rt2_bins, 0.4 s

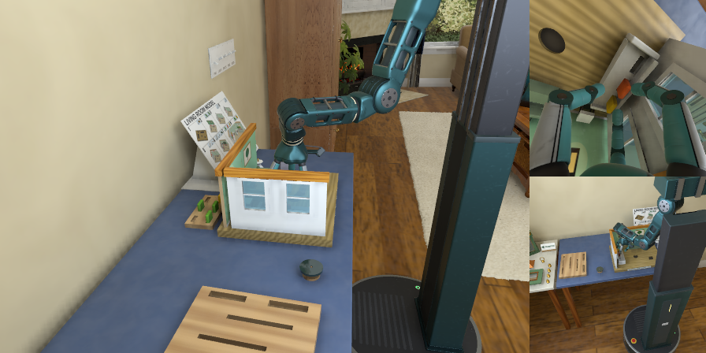R 422 187 118, 9 19 -98, 0 98 19, 46, tips 0 -31 152, 28 16 153, -28 16 153. Base. Camera 284 1108 631, 19 -88 -44, -98 -19 -5

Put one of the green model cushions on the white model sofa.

0 138 122 160 128 121 159 176 128 128 128 128 128 128 128 128 128 128 128 128
